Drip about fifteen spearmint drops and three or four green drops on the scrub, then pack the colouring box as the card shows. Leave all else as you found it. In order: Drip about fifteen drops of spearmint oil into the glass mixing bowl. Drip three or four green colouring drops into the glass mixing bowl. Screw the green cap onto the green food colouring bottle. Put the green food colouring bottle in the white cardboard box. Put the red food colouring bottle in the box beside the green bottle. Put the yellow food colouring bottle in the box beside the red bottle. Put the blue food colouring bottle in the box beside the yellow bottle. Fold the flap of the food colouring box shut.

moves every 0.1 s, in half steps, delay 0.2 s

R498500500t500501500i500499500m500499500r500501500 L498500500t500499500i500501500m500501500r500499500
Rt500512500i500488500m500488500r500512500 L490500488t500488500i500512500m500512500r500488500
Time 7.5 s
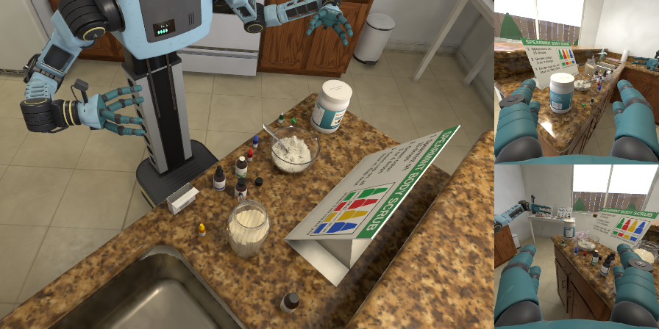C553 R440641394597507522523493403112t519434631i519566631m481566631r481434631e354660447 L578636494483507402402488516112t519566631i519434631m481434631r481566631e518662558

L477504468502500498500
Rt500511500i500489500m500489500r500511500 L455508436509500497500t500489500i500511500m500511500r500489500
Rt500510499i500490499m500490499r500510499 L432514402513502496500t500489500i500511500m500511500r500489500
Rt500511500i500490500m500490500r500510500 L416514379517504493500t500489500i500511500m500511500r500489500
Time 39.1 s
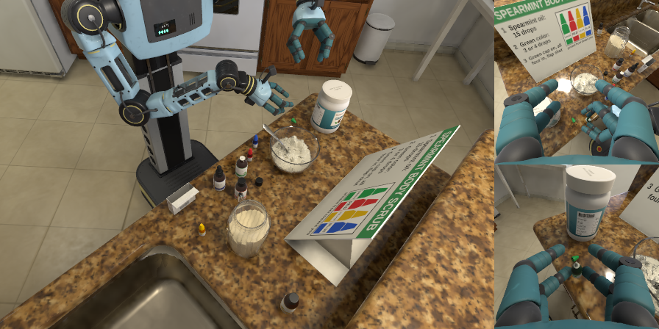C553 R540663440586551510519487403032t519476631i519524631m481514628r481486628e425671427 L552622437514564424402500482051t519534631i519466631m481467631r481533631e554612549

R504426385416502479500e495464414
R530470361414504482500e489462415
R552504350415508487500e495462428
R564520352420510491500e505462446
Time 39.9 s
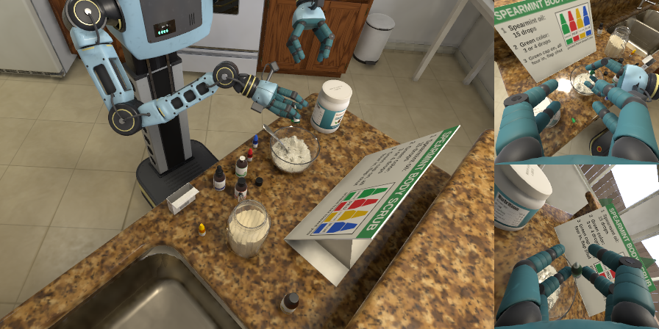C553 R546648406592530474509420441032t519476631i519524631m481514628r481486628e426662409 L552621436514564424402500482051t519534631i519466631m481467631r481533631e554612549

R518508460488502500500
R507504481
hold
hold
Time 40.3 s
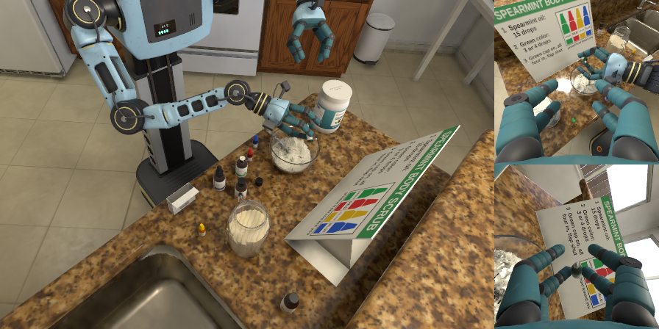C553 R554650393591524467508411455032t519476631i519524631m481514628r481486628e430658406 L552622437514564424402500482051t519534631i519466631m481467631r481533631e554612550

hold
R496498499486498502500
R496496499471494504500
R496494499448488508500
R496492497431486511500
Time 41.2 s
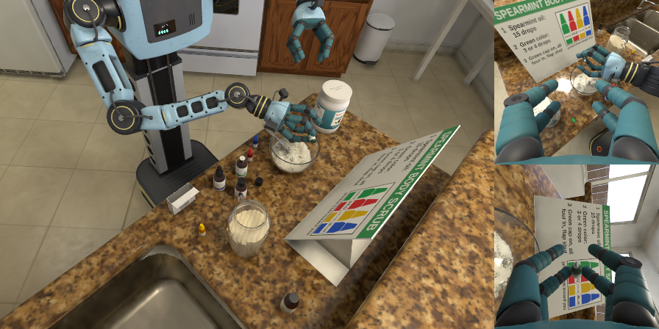C553 R554649392593517466516401495032t519476631i519524631m481514628r481486628e428655401 L552622437514564424402500482051t519534631i519466631m481467631r481533631e554612550

R498492502415490515500e498472473
R497494504425492512500e499476480
R497494504440496509500
R496494501456498507500
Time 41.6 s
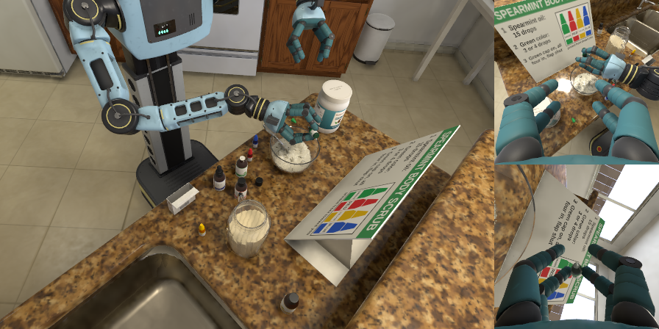C553 R554648393594509466523410538032t519476631i519524631m481514628r481486628e427651398 L552621437514564424402500482051t519534631i519466631m481467631r481533631e554612550

R498496502475498504500
R496498501488498502500
hold
R496498501498500500500
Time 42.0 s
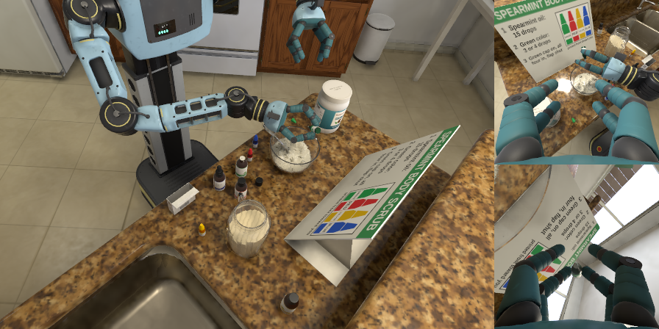C553 R554648393594504466525425562032t519476631i519524631m481514628r481486628e427649396 L552622437514564424402500482051t519534631i519466631m481467631r481533631e554612550

hold
hold
R498498500m500497501r500503501
Rm500493497r500507497
Rr500508497
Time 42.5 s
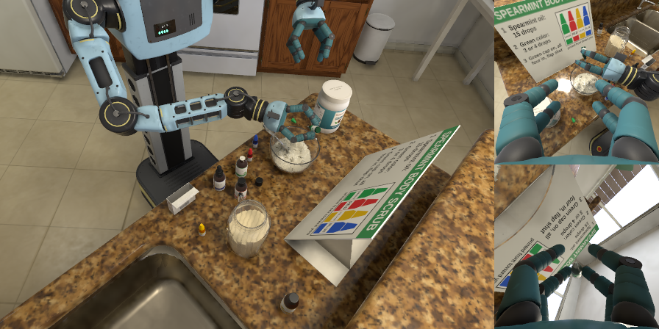C553 R554648393594503466525427563032t519476631i519524631m481514628r481486628e427649396 L552622437514564424402500482051t519534631i519466631m481467631r481533631e554612550

Rm500492496
hold
Rr500507497
hold
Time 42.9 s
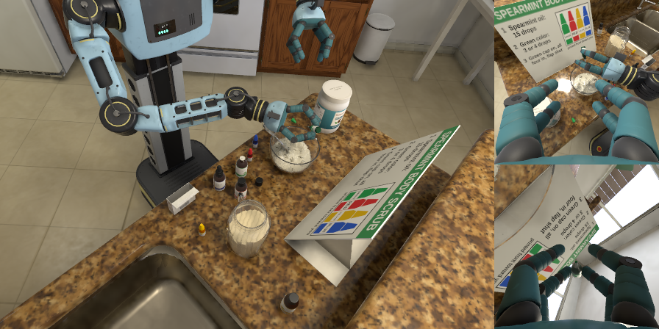C553 R554648393594503466525427563032t519476631i519524631m481514628r481486629e427649396 L552622437514564424402500482051t519534631i519466631m481467631r481533631e554612550

hold
hold
hold
hold
hold
Rm500491496r500509496
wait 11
Rm500490496r500510496
Rm500489495r500511495
hold
hold
hold
hold
hold
hold
hold
R496500499516500499500
R496500499537498496500
R496502497568498493500
R496506497593498490500
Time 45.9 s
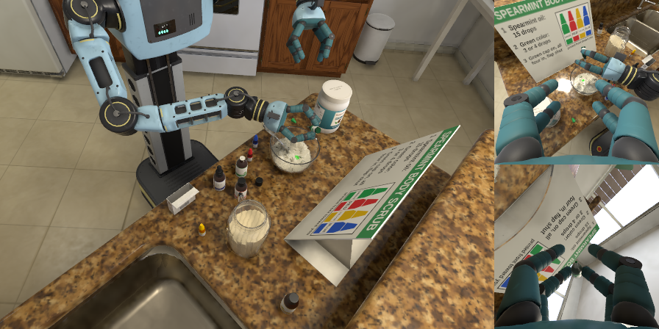C553 R554648393594504466525424560032t519476631i519524631m481514628r481486628e427649396 L552622437514564424402500482051t519534631i519466631m481467631r481533631e554612550

R496506497609502491500
R493506503617506492500e501504504
R480498523618510494500
R462488549618514496500
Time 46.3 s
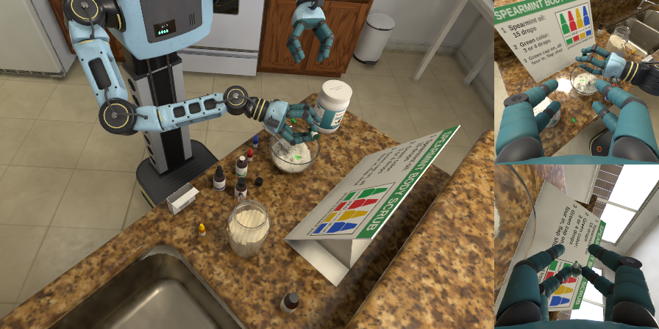C553 R554649392595517472521403509032t519476631i519524631m481514628r481486628e426651397 L552622437514564424402500482051t519534631i519466631m481467631r481533631e554612550

R438474585612516497500
R419464613605518500500e486550540
R408462633599520503500e493556556
R409470641594524505500e503558571
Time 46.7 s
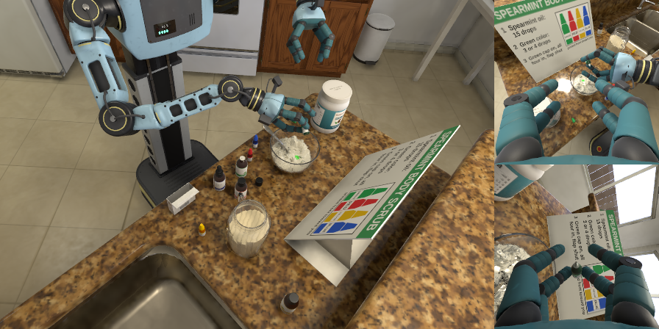C553 R548648401593530479518413455032t519476631i519524631m481514628r481486628e425654399 L552622436514564424402500482051t519534631i519466631m481467631r481533631e554612550

R428510634590526506500e506562590
R455556616588530508500e500564603
R487600581586532510500
R509628546579532511500
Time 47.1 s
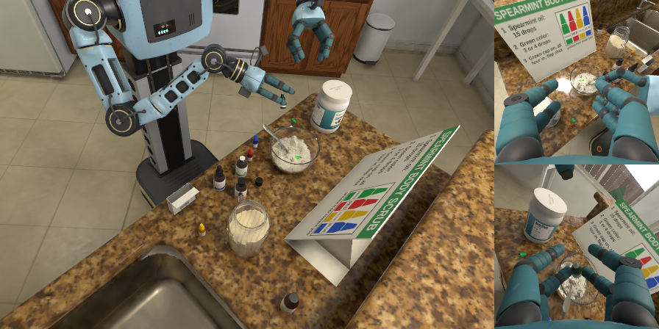C553 R535647425590542487510453412032t519476631i519524631m481514628r481486628e424666413 L552621437514564424402500482051t519534631i519466631m481467631r481533631e554612549

R519630519569530511500
R519618507555524509500
R514602502538516506500
R510588500e486510522
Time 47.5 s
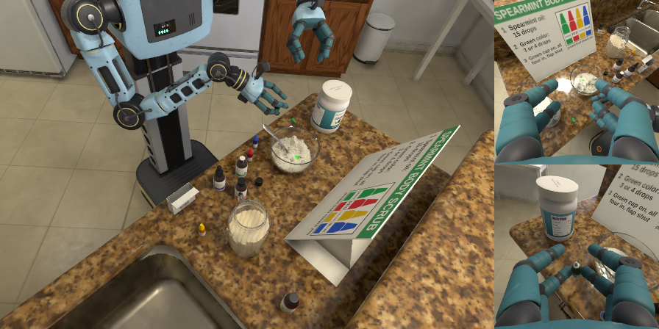C553 R537667431585552492496492400032t519476631i519524631m481514628r481486628e422673427 L552622437514564424402500482051t519534631i519466631m481467631r481533631e554612549

R504574499e484506510
R500562500e487504504
R498540500
hold
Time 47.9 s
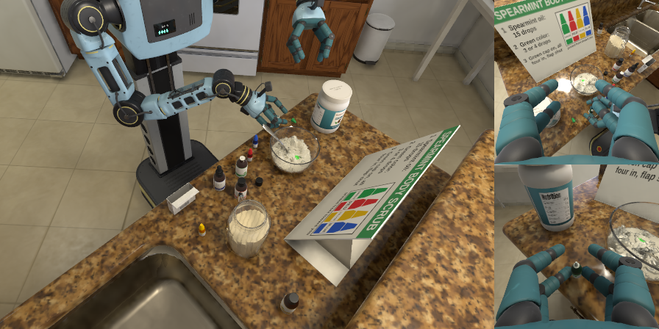C553 R539679431584553493492500400032t519476631i519524631m481514628r481486628e420674430 L552621437514564424402500482051t519534631i519466631m481467631r481533631e554612549

hold
hold
hold
Rm500492496r500508496 L484512512506500501500t500494500i500506500m500506500r500494500
